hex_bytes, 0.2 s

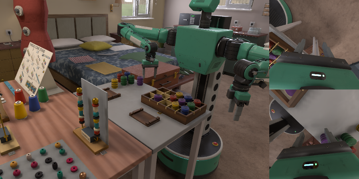R 124 489 1350, 1 100 0, -98 1 -21, 73. L 458 441 761, 0 100 0, -12 0 -99, 63. Base. Camera 591, 1 41 91, 100 -4 0

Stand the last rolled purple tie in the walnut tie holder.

5F68FA8197EB80878854F8008008008008008006E0800800800
